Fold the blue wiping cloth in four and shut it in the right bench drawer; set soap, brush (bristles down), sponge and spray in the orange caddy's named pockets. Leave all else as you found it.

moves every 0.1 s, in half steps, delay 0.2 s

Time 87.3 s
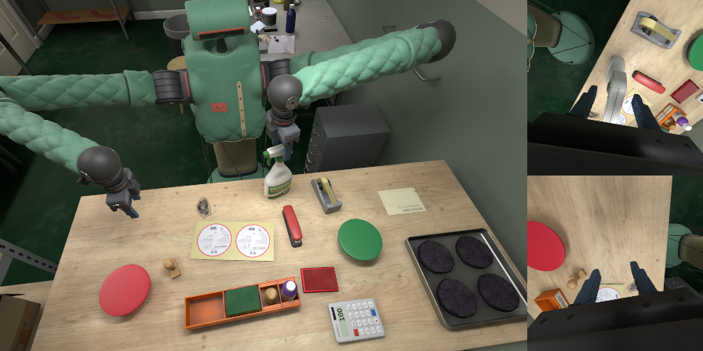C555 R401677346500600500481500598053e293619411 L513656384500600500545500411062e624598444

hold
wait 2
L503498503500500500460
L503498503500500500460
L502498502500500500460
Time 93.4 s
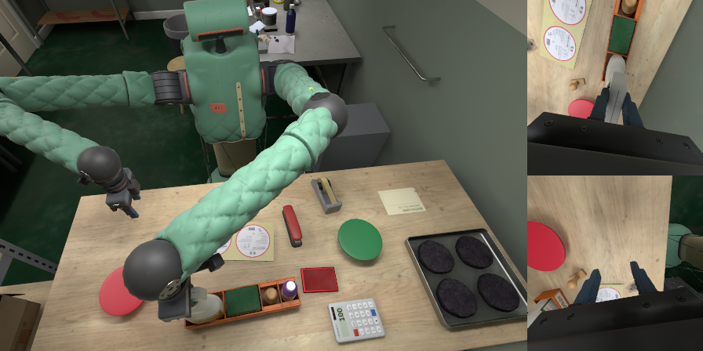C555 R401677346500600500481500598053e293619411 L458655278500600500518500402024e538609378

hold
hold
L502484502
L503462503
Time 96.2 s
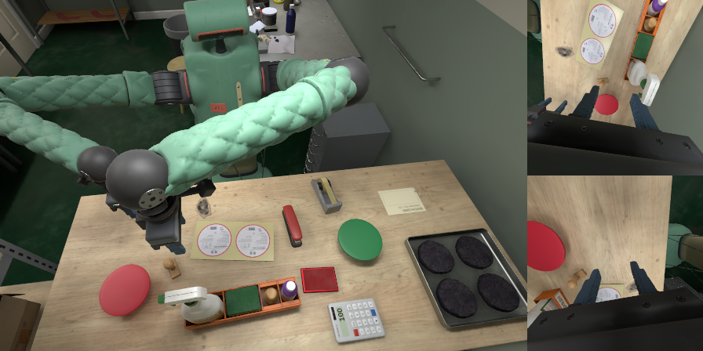C555 R401677346500600500481500598053e293619411 L455631303500600500518500402056e549593389

done
